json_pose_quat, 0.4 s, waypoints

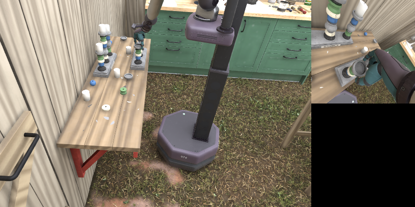R 457 28 970, -2 -1 -100, 76 -65 -1, 44, tips 15 7 124, 15 87 125, 7 44 74, -10 40 66, -21 40 59. Base. Camera 32 1362 1625, 16 -75 -64, -97 -25 6
{"arm": {"position": [0.457, 0.028, 0.970], "rotation": [0.001, -0.908, -0.419, 0.010], "gripper": 0.044, "thumb": [0.015, 0.007, 0.124], "index": [0.015, 0.087, 0.125], "middle": [0.007, 0.044, 0.074], "ring": [-0.010, 0.040, 0.066], "little": [-0.021, 0.040, 0.059]}, "base": [0.000, 0.000, 0.000]}

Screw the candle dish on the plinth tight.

{"arm": {"position": [0.460, 0.034, 0.972], "rotation": [0.003, -0.599, -0.801, 0.000], "gripper": 0.043, "little": [-0.021, 0.039, 0.060]}}
